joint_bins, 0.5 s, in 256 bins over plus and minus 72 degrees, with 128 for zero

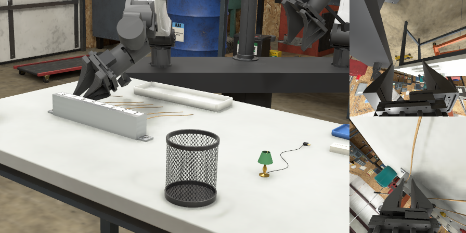R joints -13 50 69 23 136 -2, 570 -541 27, 26 -80 -54, 57 58 -58, 20. L joints 37 -8 118 43 61 -32, 270 68 109, 4 -62 -78, 97 21 -13, 75. Camera 1857 -494 389, -95 13 -30, 13 99 3

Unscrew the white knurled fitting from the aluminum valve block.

109 103 163 102 69 163 67 128 128 128 128 128 128 255
